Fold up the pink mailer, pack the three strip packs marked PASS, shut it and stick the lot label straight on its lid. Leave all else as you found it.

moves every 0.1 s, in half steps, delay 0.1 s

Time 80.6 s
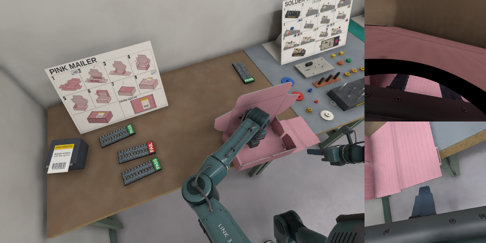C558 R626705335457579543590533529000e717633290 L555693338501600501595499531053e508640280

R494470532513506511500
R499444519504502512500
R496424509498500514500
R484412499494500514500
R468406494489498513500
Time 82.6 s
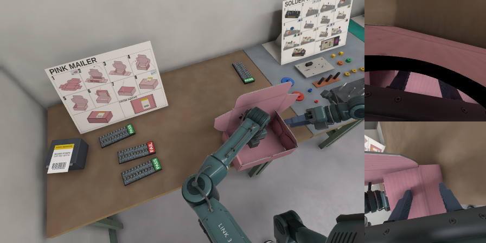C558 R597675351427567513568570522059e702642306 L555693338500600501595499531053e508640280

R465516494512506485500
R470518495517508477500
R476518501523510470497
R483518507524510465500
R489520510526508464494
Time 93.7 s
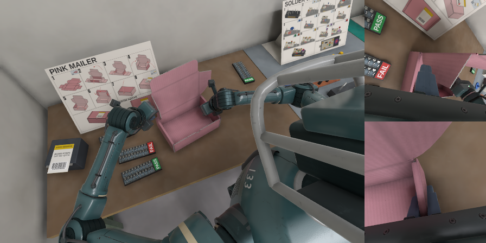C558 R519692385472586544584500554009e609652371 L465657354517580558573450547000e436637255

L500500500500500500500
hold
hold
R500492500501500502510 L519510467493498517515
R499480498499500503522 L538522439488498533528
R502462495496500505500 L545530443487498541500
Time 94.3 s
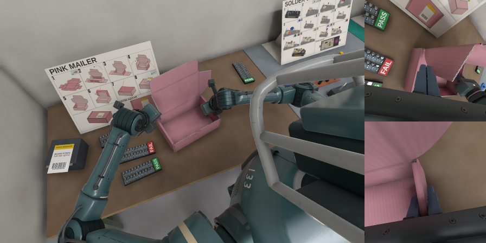C558 R519691385472585544584500554015e609651371 L468658350510583555576458549005e436637254

R507450492491498505512 L539536462486496541526
R510434493483498507500 L533540485487498541500
R516424496476498510494 L528542501491498539510
R523424509472496515500 L522542507495498530500
R527434522469494518487 L514538509497500520500
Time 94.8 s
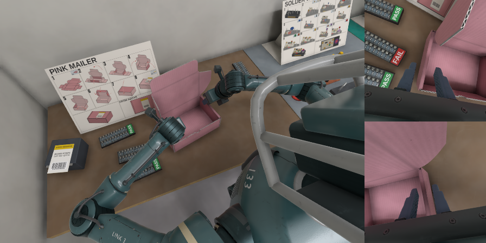C558 R522674384465589530583515554026e612646373 L478669343477586546584493554037e439638264

R532444535465492523500 L505536506497500511500
R535452545461492525491 L502534504497500504494
R533456550464492526500 L501532502
R529458550466492525493 L499530503502500499491
R519468549471494522500 L498526501
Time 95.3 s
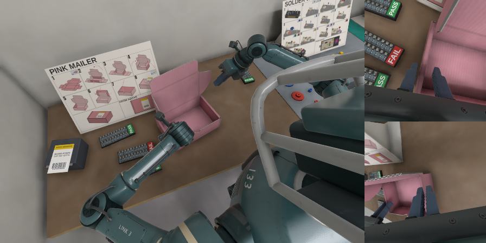C558 R531659395444583497572550548001e627639372 L479678345471585544584500554027e443642268

R504480550477496517500 L500522500500500500487e500504496
R485494549487498509500 L498516501e499498498
R469506544495498503500 L498510501499500498485
R455514526498500501500 L500508500
R449516506
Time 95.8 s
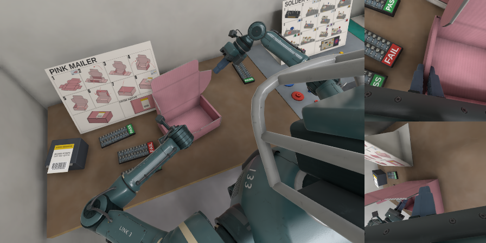C558 R528657408436575483564564542000e621639374 L478682345471585545584500554009e443643267

R456516480504502498500 L500508500
R468512456505504497500
R497508438512506496500e538502491
R525504431518508495500e565492486
R526502437521510493500e552494486
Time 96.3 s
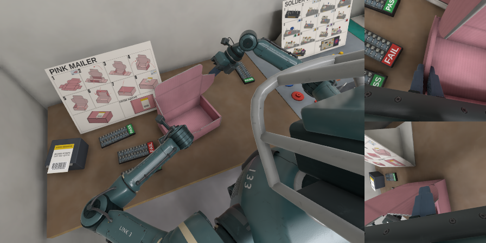C558 R521660398437577491567560543000e619641374 L478682345471585545584500554009e443644267

R507502444523510492500
R483502450526512493500
R467500454529512496500
R455496465530512498500 L500510500498498501500
R447494476530512498500
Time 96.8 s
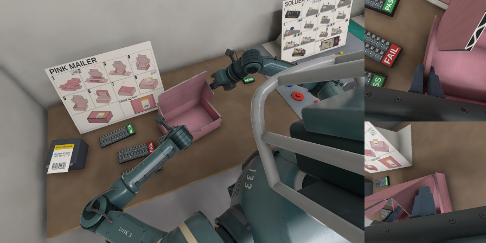C558 R520660384442579519576544549000e623641373 L478682345472584546585499553009e442644267

R440496484529508496500
R433500492527504495500
R439504516524504494500
R445506529520502494500
R463504524512502496500
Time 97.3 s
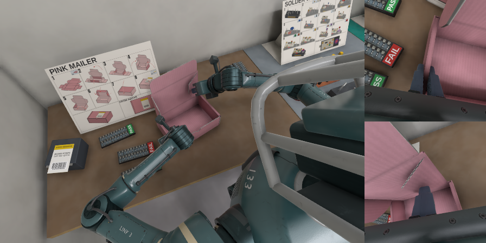C558 R504659384448573544581527552000e604644375 L478683345471584545584500555009e443644267

R491502509500500500500
R535498484487496505500
R571498467472494508500
R579502483463490506500
R568504509460488505500
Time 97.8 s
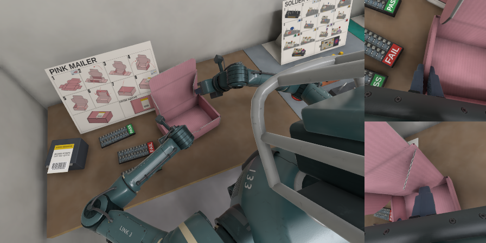C558 R512659382445576534579534551000e608645374 L478683345470584545584500555009e443644267

R556502534462486504500e577472491
R544500545470488502500
R525498530483492502500
R507500510
hold
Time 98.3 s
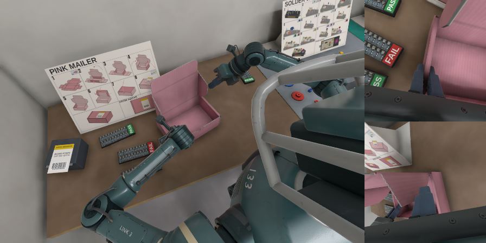C558 R523659389440580508573550547000e626640372 L478683345470584545584500555009e443644267

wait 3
R500500500
hold
hold
R500502500
hold
R506502503500500500515 L500508500499502498512
R534502523507492496500 L502500499
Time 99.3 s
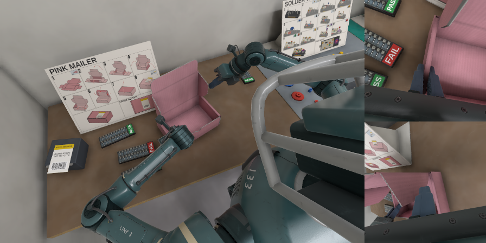C558 R523659389440580508573550547000e626640372 L478683345471584545584500555009e443644267

R565502543511484490526 L502486499497502499524
R576504555508486480500 L502462495495500498500
R569510563501496468518 L500450491493502495515
R562516571496506457500 L493446486487506493500
R559516573492514450511 L483448477482512496505
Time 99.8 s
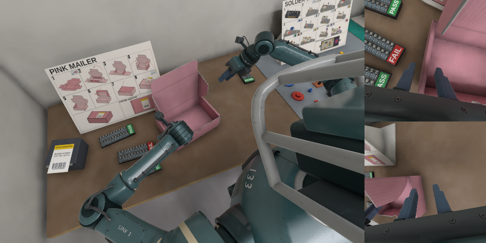C558 R539660401453588507575536556036e633634372 L479676344473587542584500554044e442641268

R560516575491518448500 L473458471480522497500
R558516576491518453511 L464472469479530500505
R558518576493516465500 L457484466478534500500
R556518577495514478511 L455492465476538501505
R558516576495514487500 L456496464475544500500
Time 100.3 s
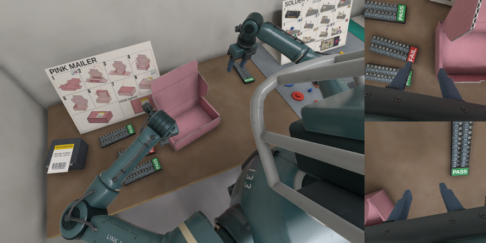C558 R555665422493600503590505542057e619629378 L471666336482594530594507533054e436632262

R556516577497514495510 L461500464474548498504
R556518577498512496500 L467502463473550496500
R551516571499510498500 L472502463474552493504e492480480
R531510542502506499500 L475504466476554492500e492484480
R510504515 L479504468481558494503e494488485
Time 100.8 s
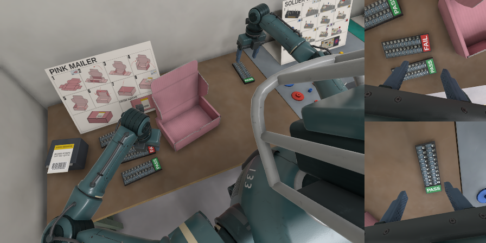C558 R571669442500600499595501532076e612626380 L460666326494599511599507486067e432627253

L482504471487560498500
L484502474493562499503
L485502476497562499500
L484502479497562499503
L484502479497562499500
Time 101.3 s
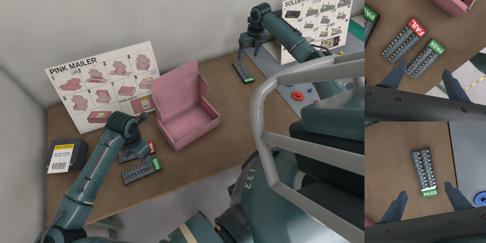C558 R573670444500600500595500531076e612625380 L455667318500600502575501433073e431624248

L487502480497558499500
L493502486499536498500
hold
hold
hold
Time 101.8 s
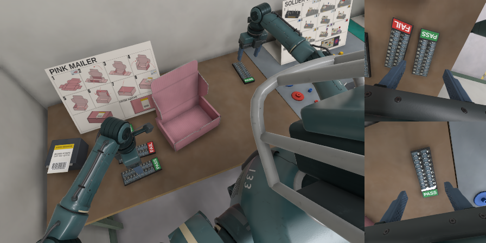C558 R573670444500600500595500531076e612625380 L453667314500600500542500409076e430624243

R501534502 L499534503
R504566503e501518497 L499566503
R502576504 L502576504
R504570503 L501572502
R502566499 L500568500
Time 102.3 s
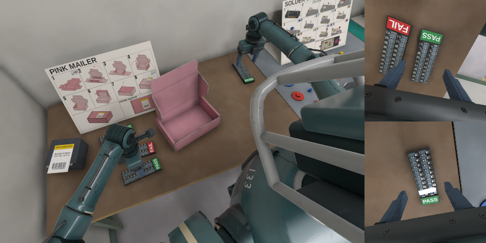C558 R573681444500600500595500531076e611629380 L453678314500600500543500410076e431628243

R500560500 L500560500
R500542500 L501540502
R500524500 L503524501
R501510502 L502510499
hold
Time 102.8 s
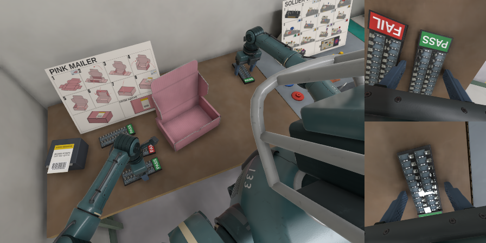C558 R573695444500600500595500531076e610634378 L453692315500600500543500410076e433633243

R500500500
R499500498500500500468 L500500500500500500468
hold
R500500500
hold
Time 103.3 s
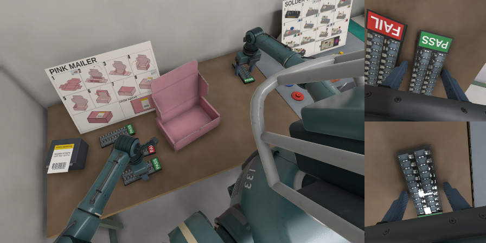C558 R573695444500600500595500531067e610634378 L453693315500600500543500410065e433634243

hold
hold
R500494500 L500494500
R500466500 L498466501
R500436500 L498436501e492470502
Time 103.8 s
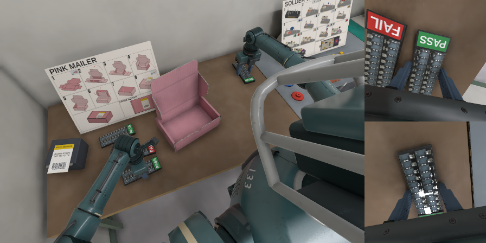C558 R573695444500600500595500531055e610634378 L453692315500600500543500410055e433633243

R500422500 L499424498
R500430500 L500430500
R500458500 L500458500
R500486500
hold
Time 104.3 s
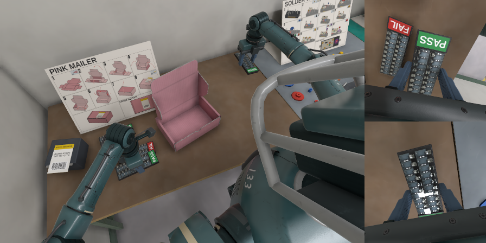C558 R573678444500600500595500531055e612628380 L453676314500600500543500410055e431627243

R500500500
L505496504
L532476517500494500500
L561458529501486502500
L576460537499484503500
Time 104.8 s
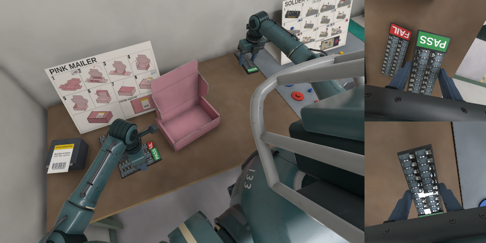C558 R573678444500600500595500531055e612628380 L457672317500600500546500411055e431627246

L580474541498486501500
L582488545500488500500
L583494551500492500500e528498584
L582498554500496500500e530478584
L579500556e535478579
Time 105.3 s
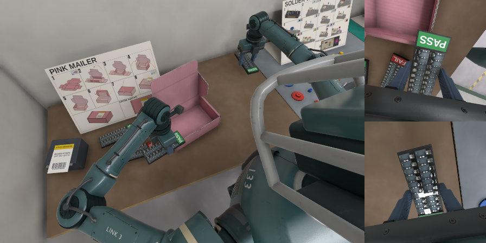C558 R573678444500600500595500531055e612628380 L480667330500600499556500417055e437627268

L570500565
L559502573
L545504581
L535508583
L525518577
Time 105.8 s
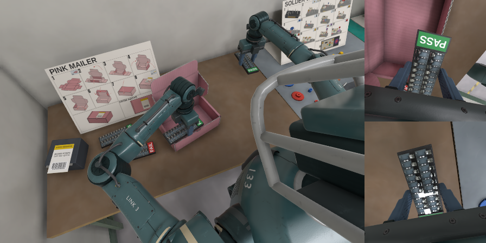C558 R573678444500600500595500531055e612628380 L497668350500600499556499417055e450624290

L517532563
L509550543
L505566527
L500574513
L501574506
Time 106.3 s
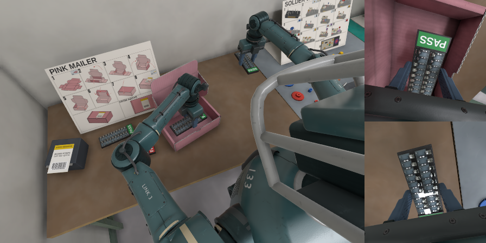C558 R573678444500600500595500531055e612628380 L501681363500600499556499417055e462627300

L501558502
L500536500502500499513
L500516500
hold
hold
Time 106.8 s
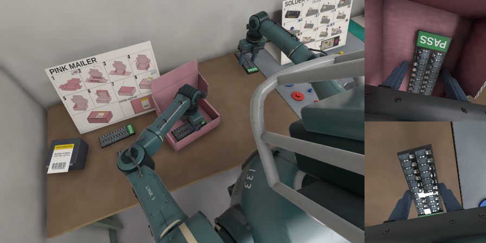C558 R573678444500600500595500531055e612628380 L501692363500600500556500417068e464634299

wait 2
R495478487500474500500 L498470496
R490458472500446500500 L496440493
R485458454502436499500 L493422488
R479472439499436498500e538496491 L490418481
R474486425499438498500e540498490 L486428464
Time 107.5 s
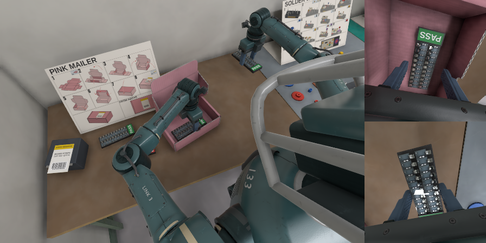C558 R571672438500600501580500560055e617627379 L500681362500600500556500417068e461630298

R470494412500440500500 L482446448
R466498405500440500500 L475466432
R465500403497440499500 L466482418498500501503
R465500403497440499500 L456494417
R465500403500438500500 L447498421
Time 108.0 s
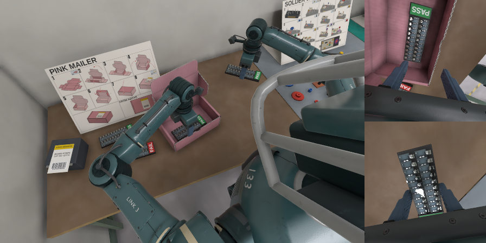C558 R563670414500600501533499594055e626628376 L494667346500600501556501417069e449625288

R465502403500440500500 L436500430
R465502403499440498500 L426502441
R465500403497440499500 L419502461
R463502404497442499500 L416502483500502500500
R457502410500450500500e464506510 L414500509500504500503
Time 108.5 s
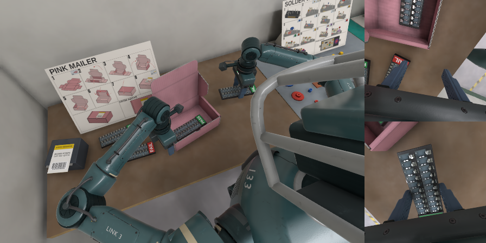C558 R553670388500600501475499597055e626631376 L475667329500600500556500417071e436626267

R447500417500460500500e452492516 L412500530501504502500
R436500425498472501500e433484519 L412500544504504503500
R425500435498486501500e419488518 L412502548503506501500
R418500446e407492513 L413502550501506502500
R414500457e404484507 L413502550501506502500
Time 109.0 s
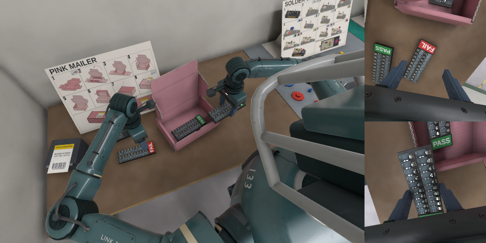C558 R537670365500600500445500583055e610629380 L451667336500600502552502415074e435623264

R408500471500500500500e403484501 L414500552500506500500
R407502486 L414500552498506501503
R414510500 L418500550498506501500
R425514508 L423500547500506500500
R438528507 L449498531500504500500
